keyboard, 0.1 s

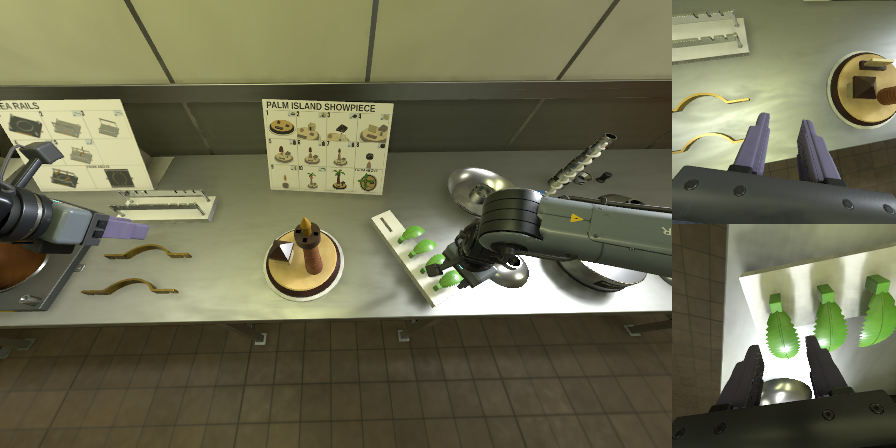R 306 546 216, 18 98 9, -46 0 89, 46. L -384 350 228, 14 89 43, 95 0 -30, 32. Base. Camera 634, 0 83 56, 100 0 0

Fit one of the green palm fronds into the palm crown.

R> d2 f5 w1 e1
